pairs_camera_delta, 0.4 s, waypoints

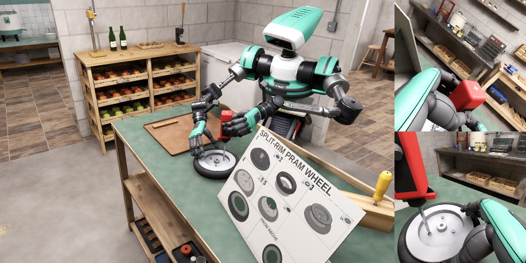R 50 81 1202, 45 89 -2, -56 26 -78, 96, tips 17 -11 122, 21 106 124, 4 106 125, -12 106 122, -28 104 102. L 113 -34 1100, -94 21 28, 16 -47 87, 36, tips 16 -20 124, 21 -70 126, 4 -71 125, -12 -71 122, -27 -67 109. Base. Camera 1523, 0 -88 -48

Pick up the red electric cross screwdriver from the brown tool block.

R: position x=-1 y=+8 z=+3 rotation rx=+0.7 ry=+0.2 rz=-0.3 thumb thumb_x=-5 thumb_y=+4 thumb_z=+0 ring ring_x=-2 ring_y=-5 ring_z=+2 | L: position x=-1 y=+6 z=+2 rotation rx=+0.5 ry=+0.2 rz=-0.4 grip=-15 thumb thumb_x=+0 thumb_y=-41 thumb_z=-15 index index_x=-1 index_y=+21 index_z=-7 middle middle_x=+1 middle_y=+12 middle_z=-4 ring ring_x=+0 ring_y=+6 ring_z=-1 little little_x=-1 little_y=+1 little_z=+0
